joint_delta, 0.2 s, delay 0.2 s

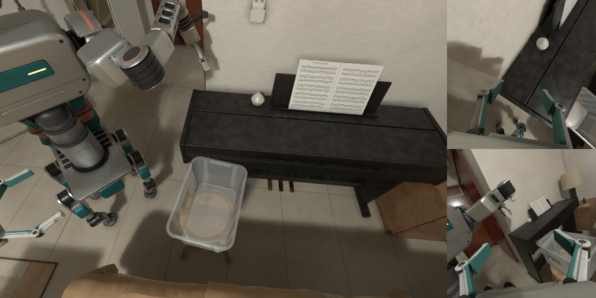R joints 40 24 -16 105 -95 93 -69, 509 -65 1032, -14 99 -7, 98 12 -18, 144. L joints 107 -2 71 136 57 106 -103, 248 649 1010, 13 35 -93, 92 -40 -2, 96. Torso joints 223. Camera 972 132 1562, -42 39 -82, 65 76 3

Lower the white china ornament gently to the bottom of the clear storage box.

R500499500499501500499501 L367539559342625527675499
